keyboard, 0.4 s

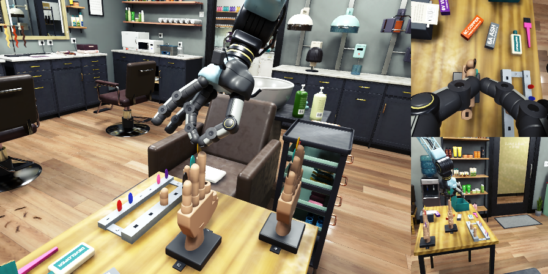R 1 208 528, -39 81 -44, -85 -13 52, 0, tips 0 -10 175, 30 94 177, 0 9 177, -30 94 176. Base. Camera 493, 2 37 93, 100 -5 0

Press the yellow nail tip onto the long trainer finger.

> d1 r4 w2
